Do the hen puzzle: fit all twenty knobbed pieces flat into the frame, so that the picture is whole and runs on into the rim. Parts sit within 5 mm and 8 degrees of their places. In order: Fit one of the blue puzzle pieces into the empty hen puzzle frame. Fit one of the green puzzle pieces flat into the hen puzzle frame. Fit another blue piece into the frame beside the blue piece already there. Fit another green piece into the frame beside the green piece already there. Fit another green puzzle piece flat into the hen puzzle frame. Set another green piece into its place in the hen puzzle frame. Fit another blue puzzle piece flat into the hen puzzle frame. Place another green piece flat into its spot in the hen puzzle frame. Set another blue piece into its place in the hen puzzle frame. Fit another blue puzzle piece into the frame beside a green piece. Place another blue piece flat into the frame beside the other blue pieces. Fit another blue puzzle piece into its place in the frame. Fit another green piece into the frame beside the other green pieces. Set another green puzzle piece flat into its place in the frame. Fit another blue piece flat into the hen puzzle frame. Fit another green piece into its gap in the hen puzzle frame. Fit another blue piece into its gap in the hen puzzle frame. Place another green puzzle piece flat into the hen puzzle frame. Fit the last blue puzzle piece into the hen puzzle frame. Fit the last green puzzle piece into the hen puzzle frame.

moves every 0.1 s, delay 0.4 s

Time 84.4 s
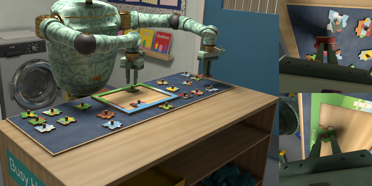C520 R494623638501600499591499459029e445563584 L590621668500600501412501453011e557558731

R452502453500505501500 L447501465500521501500
R452501453500506501500 L447501466500521501500
R452501453500506501500 L448501466500521500500
R452502453500505501500 L448501466500522500500
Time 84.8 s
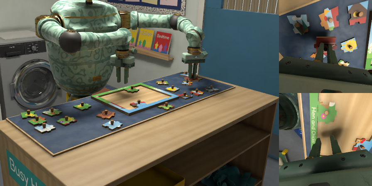C520 R482620625501600499589498454029e431562573 L571621654501600501402501480011e557557724

R451502453500505501500 L447501465500522500500
R451501452500505501500 L448501466500521501500
R452501452499506501500 L448501466499521501500
R452502452499506500500 L448501466499521500500
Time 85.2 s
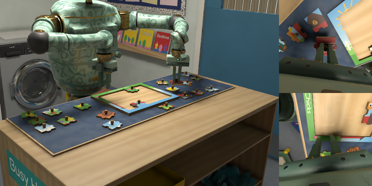C520 R462619604501600499585499447029e402560564 L549621638500600501401500511011e556557709

R452502452500505500500 L448501466499521500500
R451502452500505501500 L448500465499521500500
R451502453499506501500 L448500466499521501500
R452502454499506501500 L449501467500521501500
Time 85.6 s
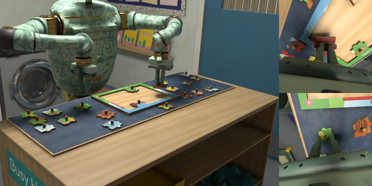C520 R440620580501600499580499440029e366558568 L524621620500600501411500546011e546557685

R455502455500505501500 L452502468499520500500
R462505462500504501500 L459507473499517500500
R470509471499503501500 L469512479499513500500
R481513481 L481515487499508500500
